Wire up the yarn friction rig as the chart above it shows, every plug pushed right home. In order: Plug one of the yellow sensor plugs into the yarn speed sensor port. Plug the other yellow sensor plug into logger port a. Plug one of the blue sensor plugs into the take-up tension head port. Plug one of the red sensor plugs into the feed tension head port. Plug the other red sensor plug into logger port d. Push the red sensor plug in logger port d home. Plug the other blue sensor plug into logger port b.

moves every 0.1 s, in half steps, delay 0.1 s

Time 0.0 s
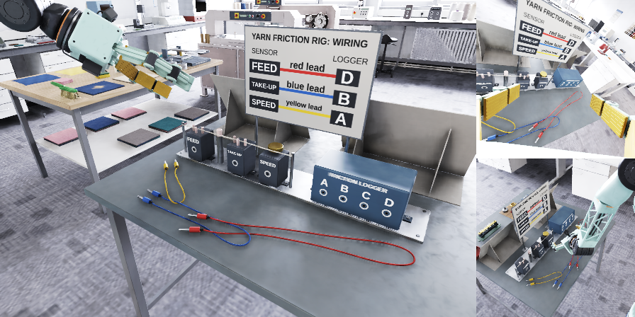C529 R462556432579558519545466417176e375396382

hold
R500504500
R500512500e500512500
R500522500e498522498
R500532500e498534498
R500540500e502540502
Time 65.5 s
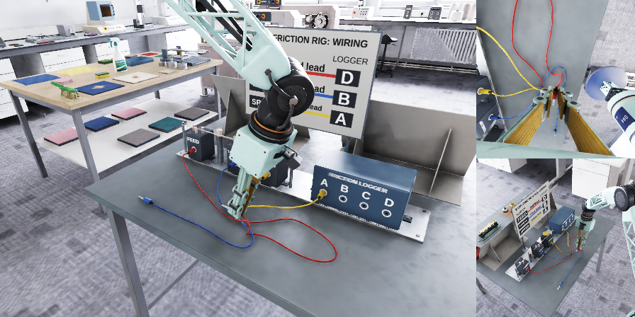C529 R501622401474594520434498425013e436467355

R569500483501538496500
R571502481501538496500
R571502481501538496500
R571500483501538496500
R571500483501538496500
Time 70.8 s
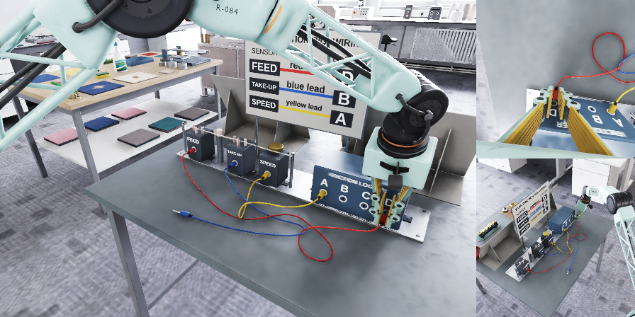C529 R588629398516596522418501557013e469501354

R509500511
R507500509
R509500511
R510502513
R512502516
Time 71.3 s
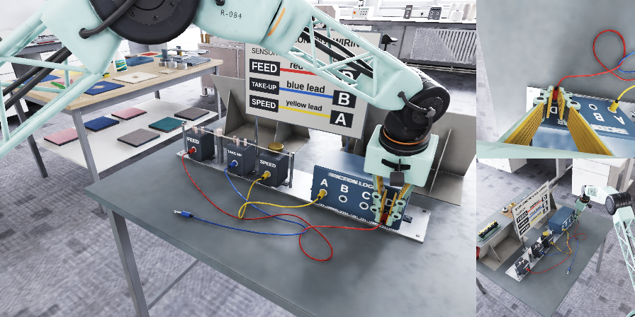C529 R589629399515597521418500557013e470503356

R512500516
R514502518
R514502518
R514504518
hold
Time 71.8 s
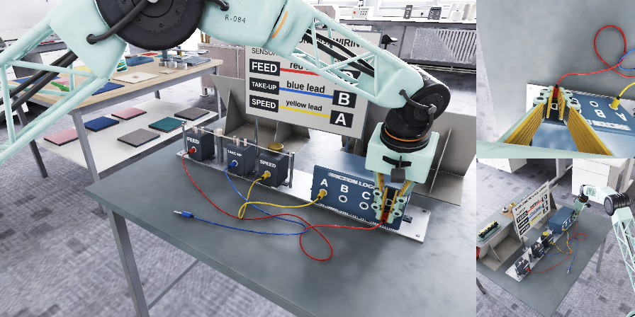C529 R591629402515596521418501557013e471504357

R507504509
R505504507
R503504504
R502504502
R500502500
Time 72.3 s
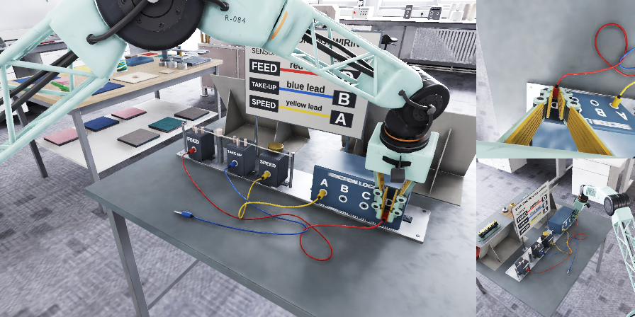C529 R591629402516596522418501557013e471504357

R498502498
hold
hold
R498502500500498502515
hold
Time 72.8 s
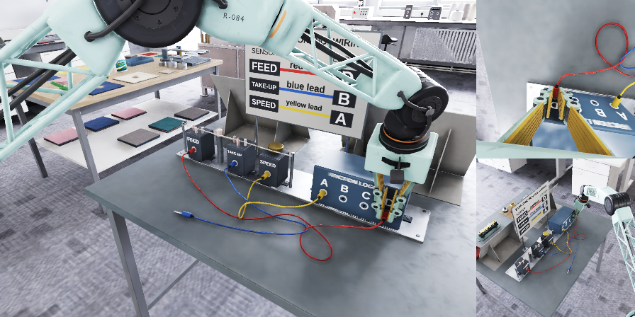C529 R591629402516596523418501557013e471503356

hold
hold
hold
hold
R500502498500502500500
R499502496500504500500
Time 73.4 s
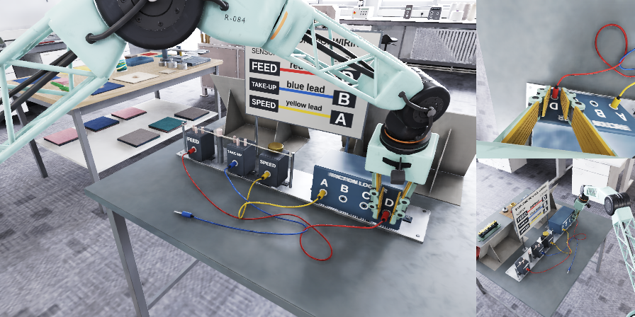C529 R590630401516596522418500557028e471504356

R497502496500504500500
R497500496
R498500498500502500500
hold
R500500500
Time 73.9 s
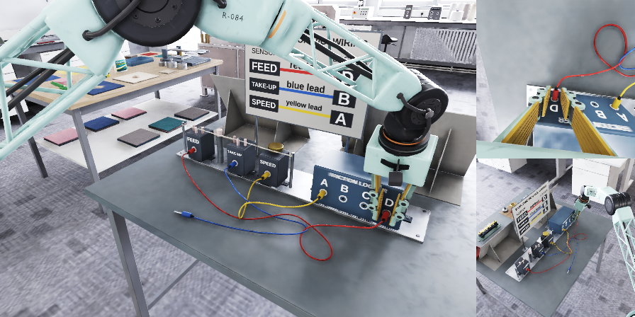C529 R590630401516596522419500559028e470503356

hold
hold
R500500500500500500472
hold
hold
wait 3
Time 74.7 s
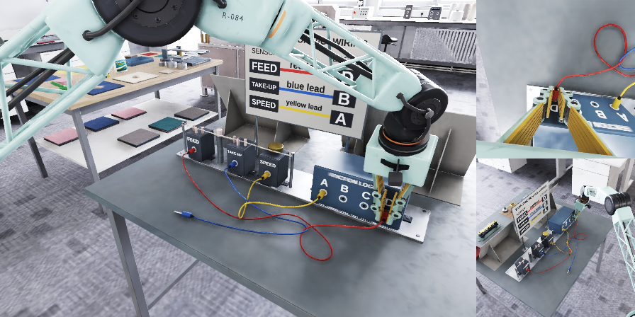C529 R590630400516596522419500559013e470503356

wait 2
R502500502
R503500504
R507500509
R509502511
R510502513
R512502516
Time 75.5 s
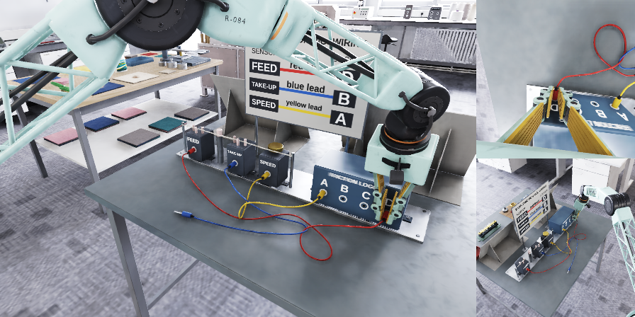C529 R590630401515597521419500559013e471505357

R514502516
hold
hold
R505504507
R502504502
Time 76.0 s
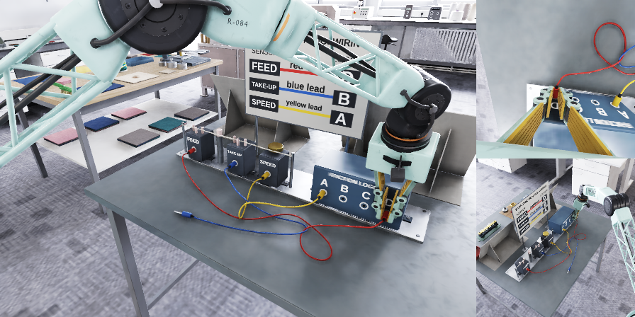C529 R591629402515597521419500559013e472505357

R500504500
R498504500
hold
hold
R500504500500500502514
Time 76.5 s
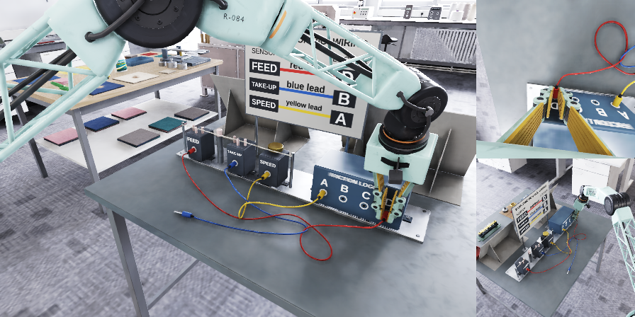C529 R591630402517596522419501559013e471503357

hold
hold
hold
hold
hold
R495484495500498500500
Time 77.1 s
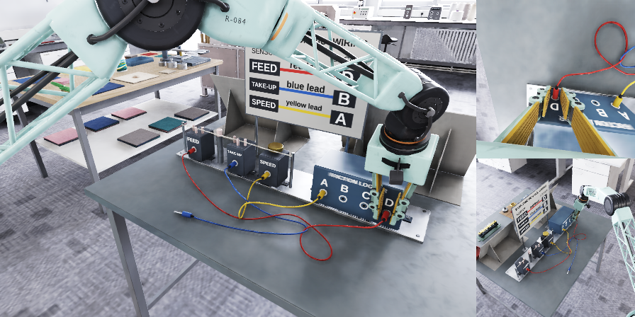C529 R591630401516596522419500559028e471504357

R491466489500496500500
R483448476500490500500
R472446466500484500500
R452458467502476500500
R434472477502468502500
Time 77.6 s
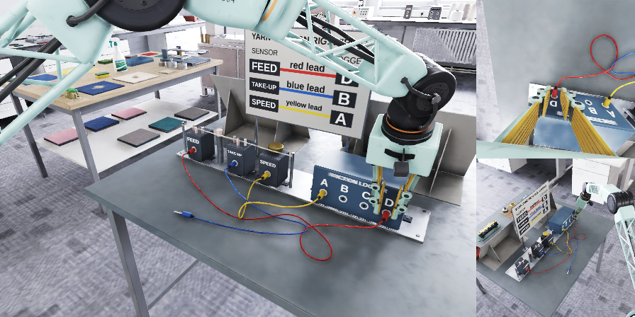C529 R586619396515596524414501551028e465494351

R422488496500464502500
R412496510499464504500
R406500522499464504500
R406504526499464504500
R404504528499462504500
